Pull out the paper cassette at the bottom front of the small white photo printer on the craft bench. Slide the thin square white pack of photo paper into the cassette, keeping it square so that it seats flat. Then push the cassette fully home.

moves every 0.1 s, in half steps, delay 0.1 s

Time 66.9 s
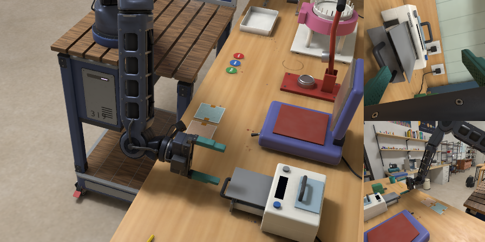C540 R533714461594504467504400499110e472601541

R515518494
R523512493
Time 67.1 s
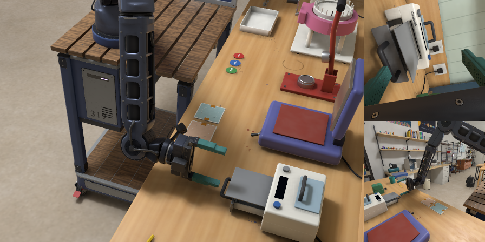C540 R533715461594505467505400498110e472603541

R529506490
R542502485
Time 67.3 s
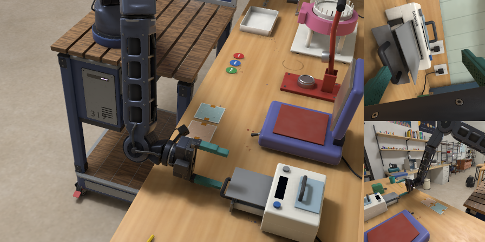C540 R535717461594505467505400498110e473604540

R560500478
R573500475
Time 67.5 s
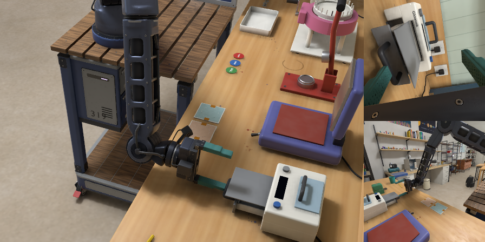C540 R538717460594505467505400498110e474604540

R577500472
R567500475
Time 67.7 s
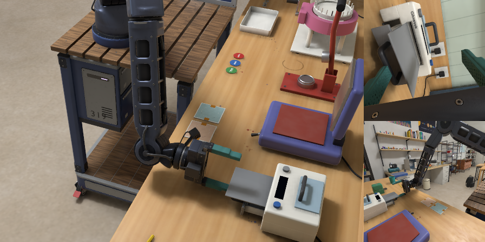C540 R544717458594505467505400498110e476606540

R556500481
R542500485
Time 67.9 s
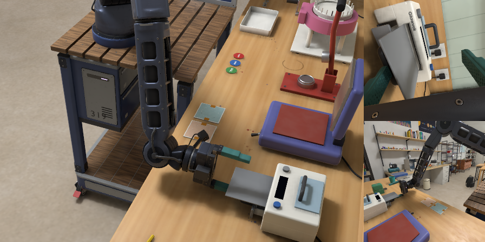C540 R549717456594505467505400498110e479607540

R531500490
R523500493
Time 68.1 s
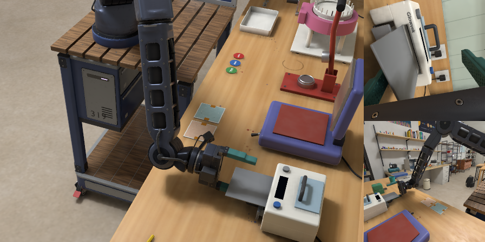C540 R553717454594505467505400498110e480608540

R517500494
R514500496
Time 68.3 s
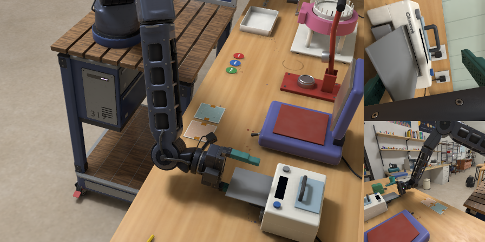C540 R554717454594505467505400498110e481609539

R512500497
R510500497
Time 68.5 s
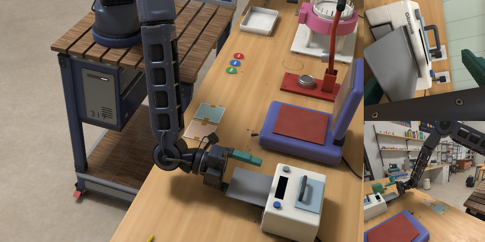C540 R555717454594505467505400498110e481609539

R510500497
hold
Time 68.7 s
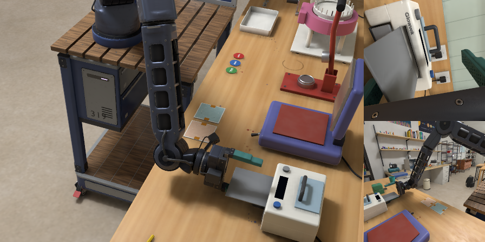C540 R555717453594506467505400498110e482609539

hold
R491500505
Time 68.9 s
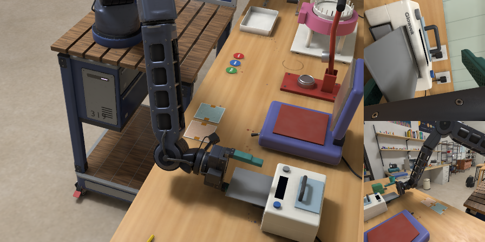C540 R556717453594506467506400498110e482609539

R469498512
R438498524500502500500e478480505
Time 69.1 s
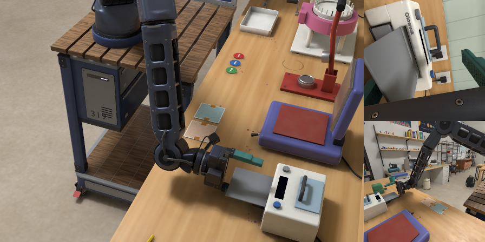C540 R555717454594506467506400498110e482609540

R411494531e469470510
R396490537500500504500
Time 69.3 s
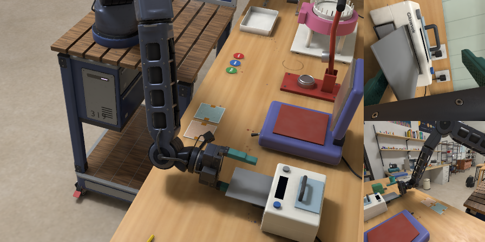C540 R551717455594506467505400498110e480608540

R388484540503500506500
R392470540503500510500
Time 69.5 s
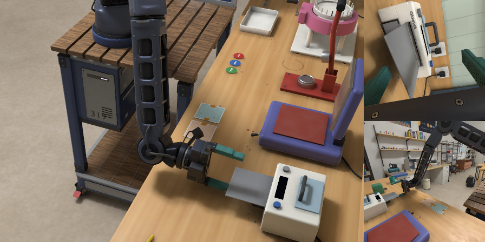C540 R542716458594507466507400498110e478605541

R398460539505500511500
R413458531503500512500
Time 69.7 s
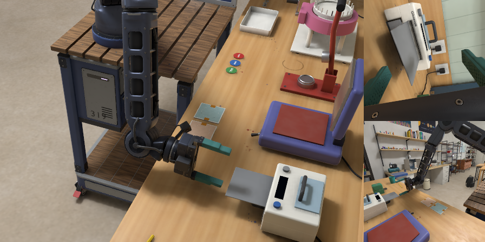C540 R534714461594509466509400497110e474601542

R435464526503498512500
R460474515503498508500
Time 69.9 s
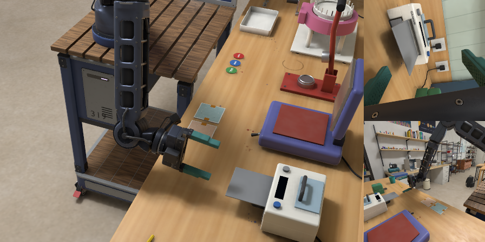C540 R527711464593513466512401496110e471595545

hold
hold
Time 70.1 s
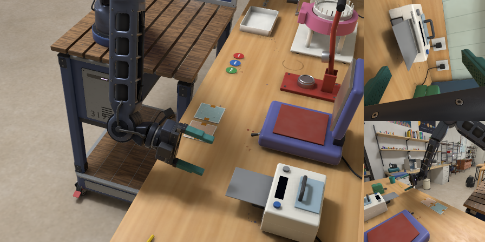C540 R524708465593515467514401495110e469592548

hold
hold
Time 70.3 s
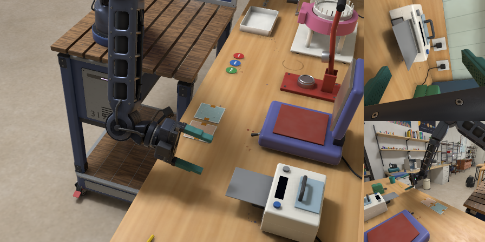C540 R523708465593516467515401495110e469591548

hold
hold
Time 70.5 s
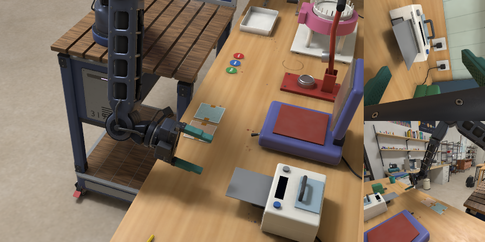C540 R523708465593516467515401495110e469591548

hold
hold
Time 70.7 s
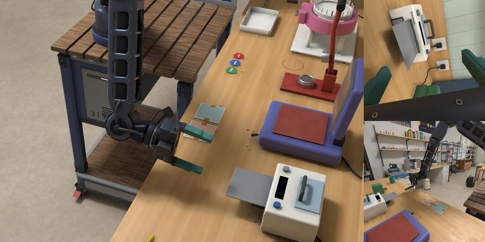C540 R523708465593516467515401495110e469591548

hold
hold
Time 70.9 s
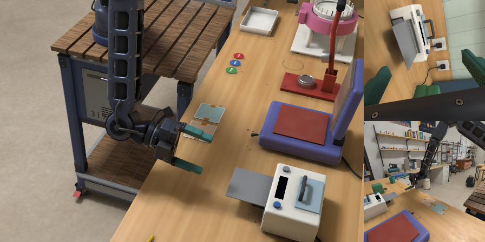C540 R523708465593516467515401495110e469591548

hold
hold
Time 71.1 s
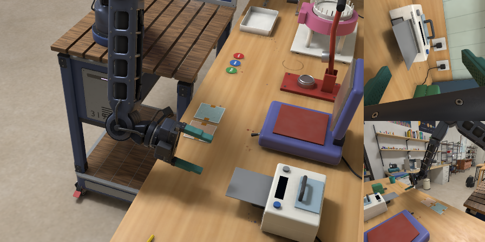C540 R523708465593516467515401495110e469591548

done
